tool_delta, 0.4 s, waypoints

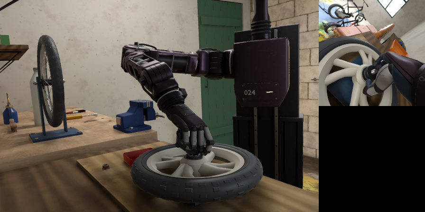R 67 186 569, -1 100 0, 66 1 -75, 25, tips 13 14 91, 13 65 92, 5 37 64, -9 34 54, -18 33 49. Base. Camera 278, -1 12 99, 100 6 0

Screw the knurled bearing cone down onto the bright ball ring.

R501501501499500414499t500500500i500500500m500500499r500500500l501500499 B500500500
